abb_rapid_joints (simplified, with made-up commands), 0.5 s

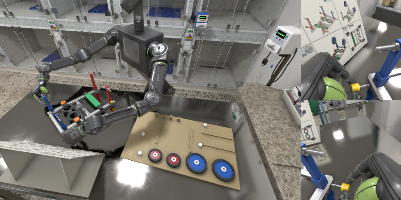R joints 56 29 -39 57 81 -53 15, 677 -172 42, -2 67 -74, 100 4 1, 3, tips 18 33 124, 19 57 126, 7 45 63, -10 43 56, -22 42 51. L joints 62 35 -60 61 92 -41 21, 673 159 34, -1 -68 -74, -100 2 -1, 3, tips 15 -33 124, 16 -57 125, 7 -45 63, -10 -43 56, -22 -42 51. Torso joints 436. Base. Camera 698 782 725, -51 -51 -69, -71 70 1
T_ROB_R: MoveAbsJ [56.4,29.2,-39.2,57.3,80.7,-53.2,14.7], v10, fine, tool0;
T_ROB_R: g_MoveTo 3.3;
T_ROB_R: Set_thumb [17.6,32.5,123.8];
T_ROB_R: Set_index [18.5,57.1,125.9];
T_ROB_R: Set_middle [6.5,44.7,62.8];
T_ROB_R: Set_ring [-9.7,43.0,55.7];
T_ROB_R: Set_little [-22.0,41.7,50.8];
T_ROB_L: MoveAbsJ [62.3,34.9,-59.9,60.9,92.1,-41.3,20.9], v10, fine, tool0;
T_ROB_L: g_MoveTo 2.9;
T_ROB_L: Set_thumb [15.4,-32.9,124.1];
T_ROB_L: Set_index [16.1,-57.0,125.3];
T_ROB_L: Set_middle [6.9,-44.6,62.9];
T_ROB_L: Set_ring [-10.3,-42.5,55.9];
T_ROB_L: Set_little [-22.0,-41.7,51.0];
Set_torso [436.1];
Set_base [0.0,0.0,0.0];

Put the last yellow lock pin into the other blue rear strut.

T_ROB_R: MoveAbsJ [55.5,28.2,-38.9,56.5,81.0,-52.0,14.6], v30, fine, tool0;
T_ROB_R: g_MoveTo 0.0;
T_ROB_R: Set_thumb [19.5,50.7,117.7];
T_ROB_R: Set_index [19.6,37.2,117.3];
T_ROB_R: Set_middle [6.5,44.7,62.7];
T_ROB_R: Set_ring [-10.2,42.6,55.8];
T_ROB_R: Set_little [-21.6,41.7,50.8];
T_ROB_L: MoveAbsJ [61.1,33.5,-57.9,58.4,95.0,-40.9,19.1], v20, fine, tool0;
T_ROB_L: g_MoveTo 0.0;
T_ROB_L: Set_thumb [17.9,-51.9,117.8];
T_ROB_L: Set_index [19.2,-37.1,116.6];
T_ROB_L: Set_middle [6.9,-44.7,62.8];
T_ROB_L: Set_ring [-10.5,-42.8,55.9];
T_ROB_L: Set_little [-21.6,-41.7,50.9];
Set_base [-0.1,0.1,0.0];
